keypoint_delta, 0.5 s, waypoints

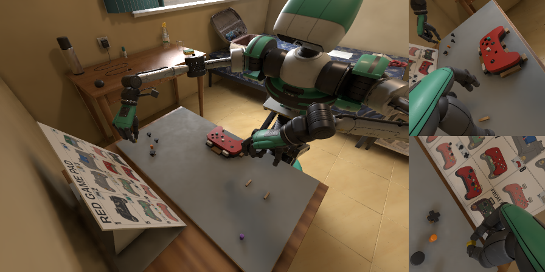R -293 495 541, 0 100 0, -26 0 -96, 0, tips 15 34 124, 16 56 126, 6 44 68, -10 41 60, -21 40 54. L 176 448 395, 0 100 0, 83 0 -55, 78, tips 15 0 124, 24 -93 125, 6 -94 125, -10 -40 66, -21 -39 60. Base. Camera 564, -1 67 74, 100 2 0

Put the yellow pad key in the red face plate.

R588473505505499494497499508t501511497i502489496m500500496r500501497l500501498 L500500500504500498497500503m500500500l500500500 B500500500
